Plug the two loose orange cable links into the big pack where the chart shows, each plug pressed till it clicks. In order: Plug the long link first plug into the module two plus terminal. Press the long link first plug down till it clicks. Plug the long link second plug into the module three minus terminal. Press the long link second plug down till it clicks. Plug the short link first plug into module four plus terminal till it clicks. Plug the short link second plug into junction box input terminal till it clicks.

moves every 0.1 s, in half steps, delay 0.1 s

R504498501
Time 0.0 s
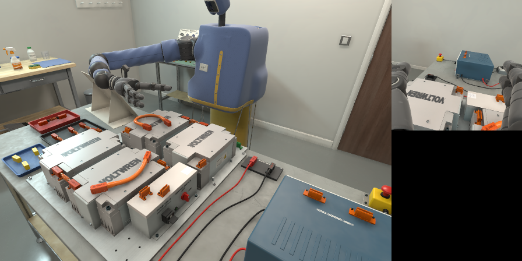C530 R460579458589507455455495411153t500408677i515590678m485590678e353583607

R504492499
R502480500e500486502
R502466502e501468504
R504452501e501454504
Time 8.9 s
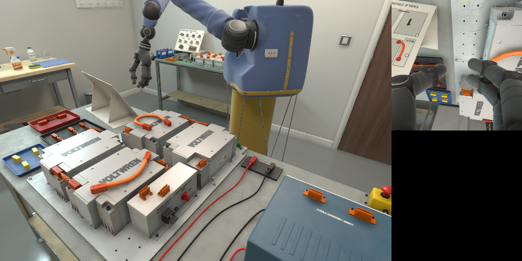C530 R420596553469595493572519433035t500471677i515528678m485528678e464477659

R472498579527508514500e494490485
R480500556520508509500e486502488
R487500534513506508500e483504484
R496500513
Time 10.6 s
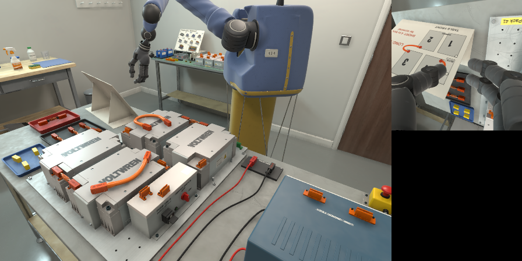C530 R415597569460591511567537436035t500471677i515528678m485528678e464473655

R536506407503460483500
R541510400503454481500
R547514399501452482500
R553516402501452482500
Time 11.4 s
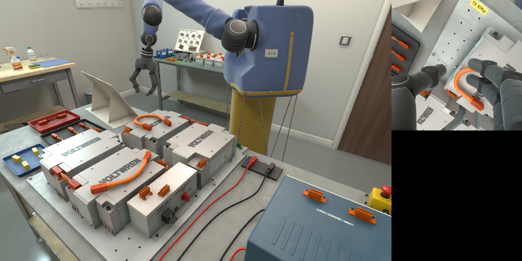C530 R436604527482598496598518497035t500471677i515528678m485528678e443480628

R574532419499450484500
R575534425497452484500
R576534431497454484500
R570530440498460486500e461550443
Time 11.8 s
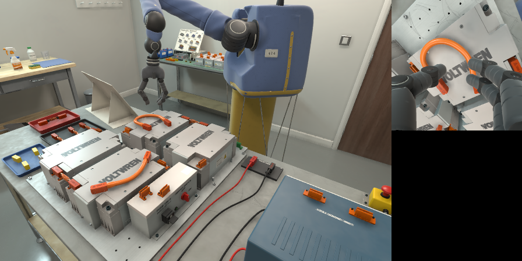C530 R452611509496600492594506533035t500471677i515528678m485528678e432489613

R559526450496466488500
R543518467496476490500
R529510481497484494500
R515502492
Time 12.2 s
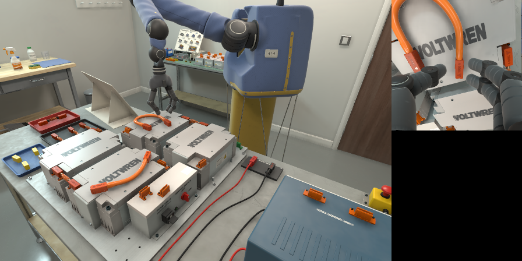C530 R463617500506599491584500554035t500471677i515528678m485528678e427496605

R506498499
hold
hold
hold
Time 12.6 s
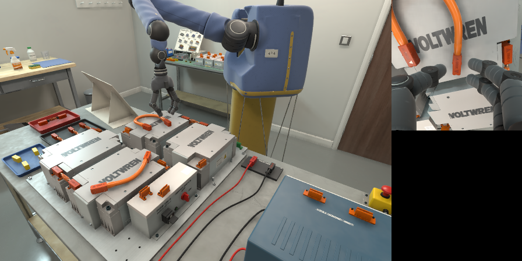C530 R464617499506599490583500556035t500471677i515528678m485528678e427496605

hold
R502496502
R503496504
hold
hold
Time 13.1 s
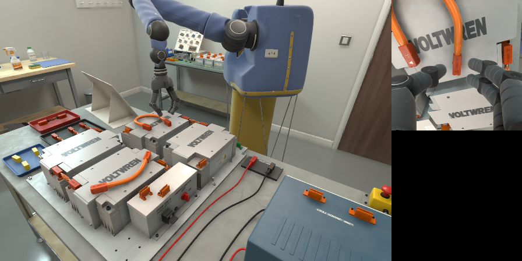C530 R464617499506599490583500556035t500471677i515528678m485528678e427496605

hold
R505516495500498500500
R510536488
R510546486
R508544489
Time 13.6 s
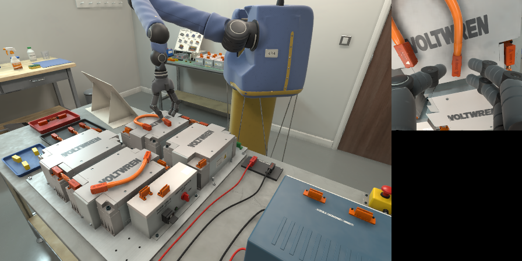C530 R465623498507599490583500556035t500471677i515528678m485528678e425499600

R507534493
R508522499
R504510501498498500500
hold
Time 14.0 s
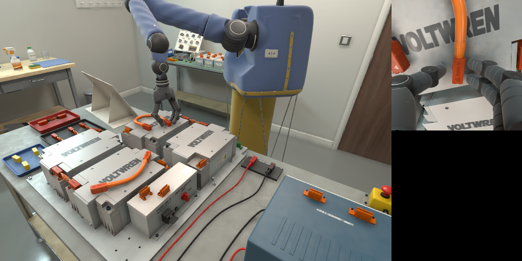C530 R466630496507599491583500556035t500471677i515527677m485528678e424501597

hold
R500498502500502500500t500505500i500498501m500496500
R500494502i500497501
Rt500505500m500495500
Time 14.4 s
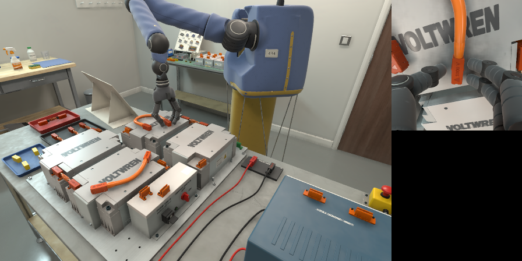C530 R466629496507599491583499556031t500473677i515527678m485526678e424501597

R503494504498500500500t500505500i500496500m500495500
Rt500505500i500495500m500496500
Rt500505500m500495500
Rt500505500i500495500m500495500
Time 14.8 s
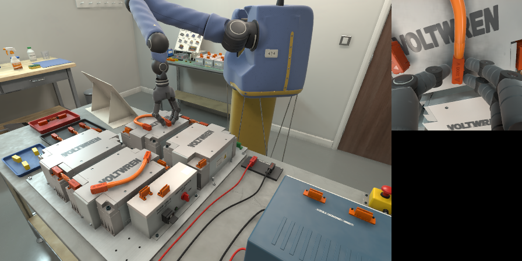C530 R466629496507599490583500556020t500479677i515522678m485521678e424501598

Rt500505500i500495500m500495500
Rt500500499i500495500m500501500
Rt500509496i500495498m500494497
Rt500517492i500489495m500487495
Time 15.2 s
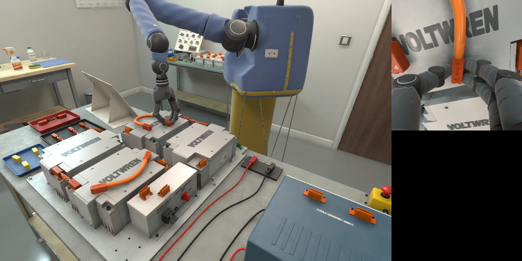C530 R466629496507599490583500556016t500481677i515519679m485520679e424501598

Rt500524489i500484493m500482493
hold
hold
R502476502i500484493e502500510
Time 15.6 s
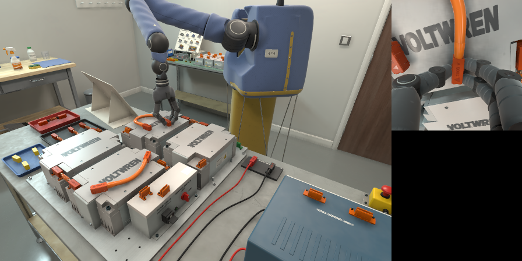C530 R466629496507599490583500556013t500483676i515519678m485518678e424501598

R502454502t500521490m500482493e505494519
R502434502e510486523
R502422500
R498416500
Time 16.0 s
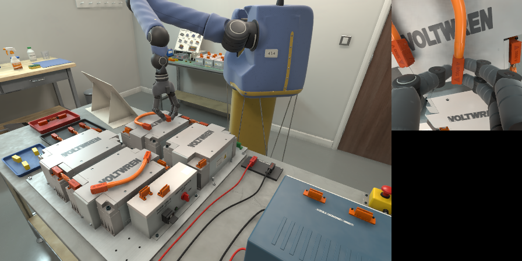C530 R466619496507599490583500556013t500483676i515518678m485518677e426498603

R488418500500498500500
R463432496500490500500
R436452494502484502500
R420476492502482502500e505488503
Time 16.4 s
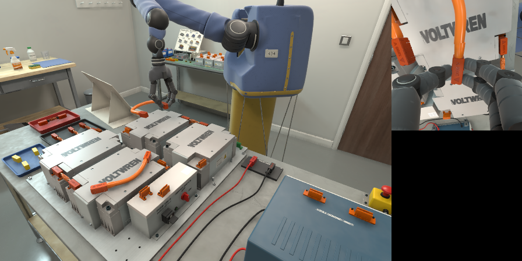C530 R460603496508599489580500560013t500483676i515518678m485518677e429492608

R410494492500480502500e502494502
R408506492500480502500e499496494
R412510494500480502500e498496486
R422518496501482504500e495500483
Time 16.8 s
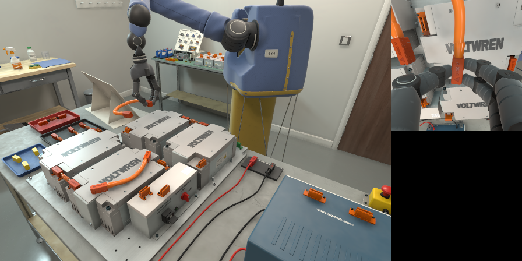C530 R440603494510599492570499572013t500483676i515518677m485518677e429491607

R437520496499484504500
R453518497499488504500i500483493m500484494
R471510498499494504500
R488504500
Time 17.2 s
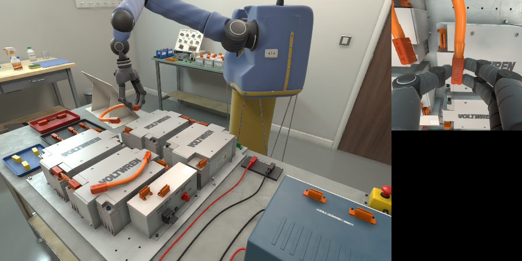C530 R427607493511599492562499579013t500483676i515518677m485518677e429491604

hold
hold
hold
hold
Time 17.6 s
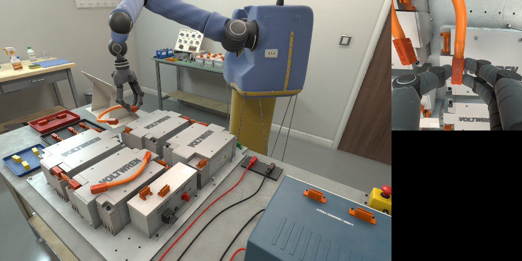C530 R426608492510599492561500579013t500483676i515518677m485518677e429492604

hold
hold
hold
R491512495500498502500
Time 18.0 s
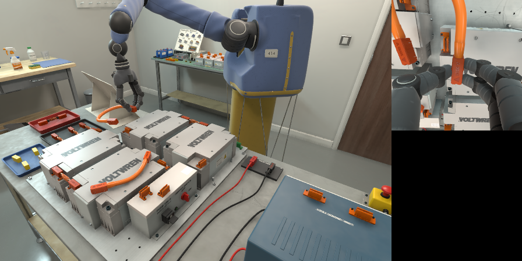C530 R426608492510599492562500579013t500483676i515518677m485518677e429492604

R478530489500496502500
R473542486500496502500
R473548484
R480550489498498502500
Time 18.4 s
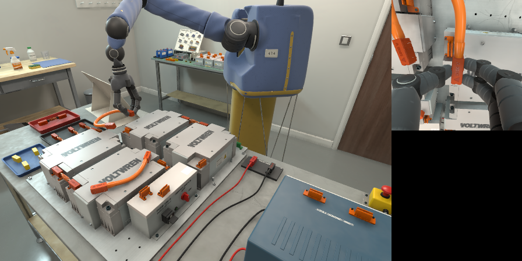C530 R421616490510599493560500580013t500483676i515518677m485518677e426495598

R489548496
R494538501
R498526500e492520487
R500514502e493518493
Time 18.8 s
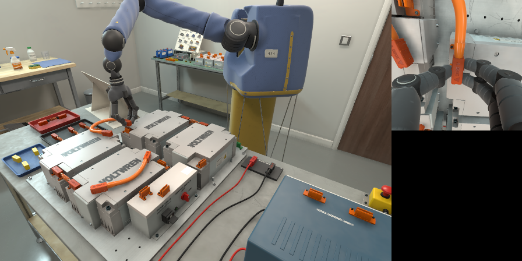C530 R418626488510599493559500581013t500483676i515518677m485518677e424499595

R502502502
hold
hold
R502496502500500502500
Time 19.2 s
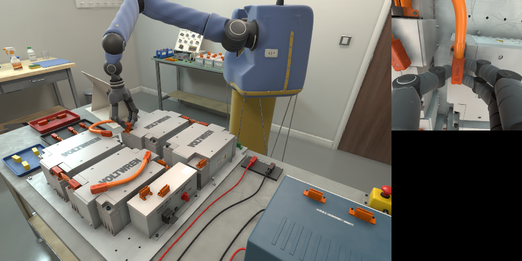C530 R418628488509599492559501581013t500483676i515518677m485518677e424499595

R504498499507500507500
R508502497512500512500
R507506495511500508500
R504508497511500502500
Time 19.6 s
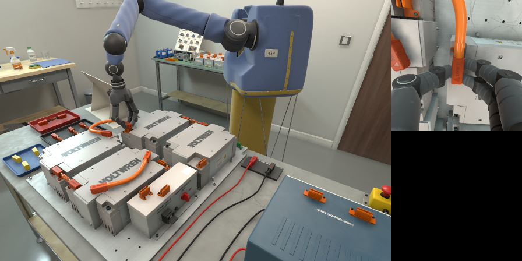C530 R419629488504600498559500581013t500483676i515518677m485518677e423501590

R500508500512502496500
R500506498511500492500
R500506498509500494500
R502508500508500497500e497508466
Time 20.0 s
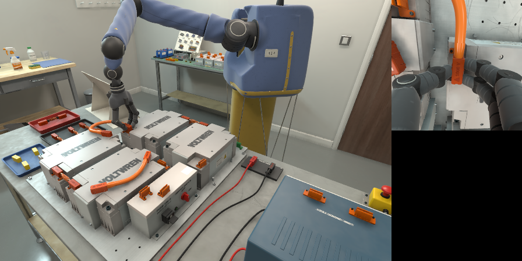C530 R418631487507600504559492580013t500483676i515518677m485518677e421504585

R502510500506500497500e499498468
R502496502500500500500e497508496
Re497512507
hold
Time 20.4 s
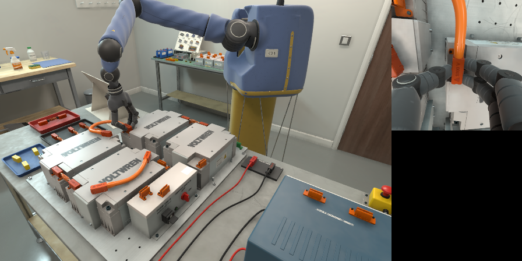C530 R418631487509599508559488580013t500483676i515519677m485518677e421505582

hold
hold
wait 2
R504500501500500500500
R504504499502500498500e499498484
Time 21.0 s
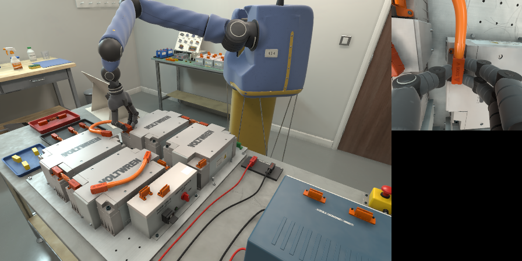C530 R418631487509599508559489580013t500483676i515518677m485518677e421505582

R502506500509500493500e499498458
R500510498516500487500
R500510498516500487500
R502510498513500490500
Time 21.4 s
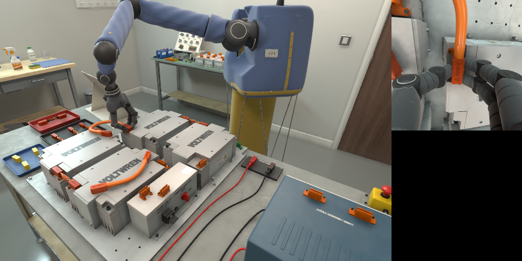C530 R418632487516597517558477578013t500483676i515519677m485518677e420507573

R502508502509500493500
R502508502505500495500e496522474
R502508502505500495500e498516472
R502508502507500495500e499516466
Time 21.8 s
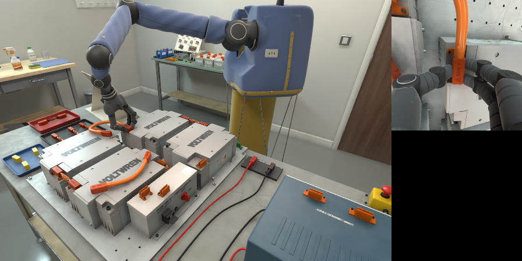C530 R418632486520596522557471577013t500484675i515519677m485519677e420511569

R502508502507500493500e501508465
R502510502507500493500t500519492i500481492m500482493e502502463
R503510504507500495500e504500459
R505510503507500495500e506496459
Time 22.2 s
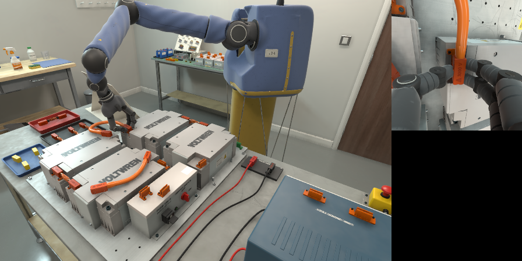C530 R418632486525593528555463574013t500485675i515520677m485520678e420510560

R505510503507500495500e506498459
R503510504507500495500e505502457
R503510504507500495500t500517494i500479492m500479493e506504459
Re502510471
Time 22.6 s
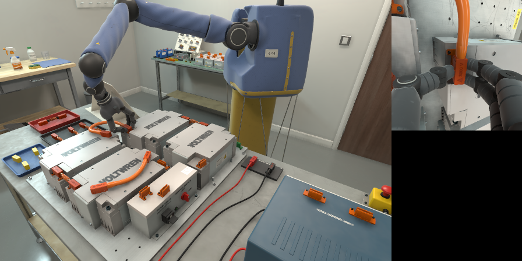C530 R418633486528590533554457572013t500486674i515521678m485521678e422506553

R505508505502500498500t500515494i500477491m500478492
hold
hold
Rt500507497i500488496m500488496e500508488
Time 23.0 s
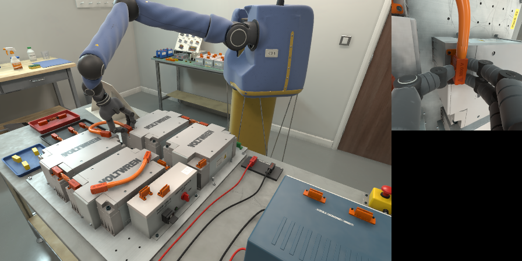C530 R418633486529590533554456572013t500487674i515522678m485522679e422506552

R507506505t500500501i500499500m500499500e504498485
R507504505t500498500i500501500m500501500e505492483
R505502505t500497500i500503500m500502500e504494485
Rt500497500i500503500m500503500e504494485
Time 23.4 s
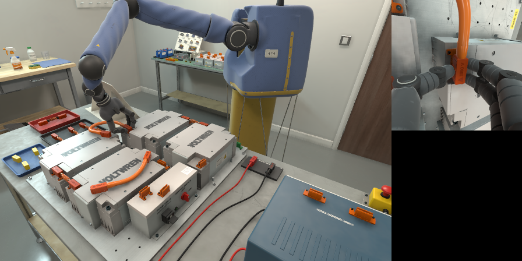C530 R418633486529590534553456572018t500484674i515524678m485524679e424502549

R505500503t500492501i500505500m500504500e506492485
R505498503t500489502m500503499e506492485
R503496504t500488502i500504500e506490485
R503494504t500491502i500501500e508486485
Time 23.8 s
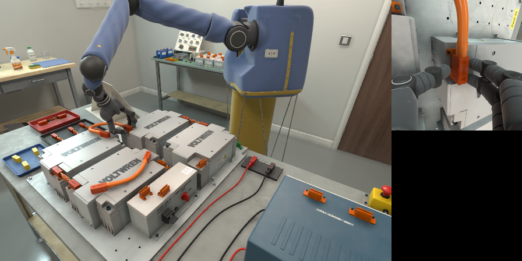C530 R418633486529590534554456572032t500474676i515529678m485528678e426498547

R502494502498500500500t500494501i500497500e508486487
R503490504491500506500m500499500e507474509
R503484506486500512500e509460531
R505480507480500517500e515442544
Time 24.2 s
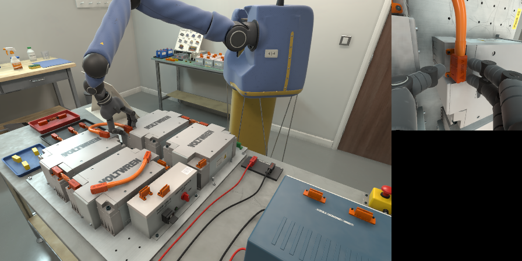C530 R418632486525592529555462574036t500469677i515526678m485528678e428490551

R506478509475500520500t500502500m500498500e524424551
R506476509471500523500t500505500i500494500m500495500e527424558
R506476509472500525500t500506500m500495500
R503480508475500520500t500506500i500494500m500495500
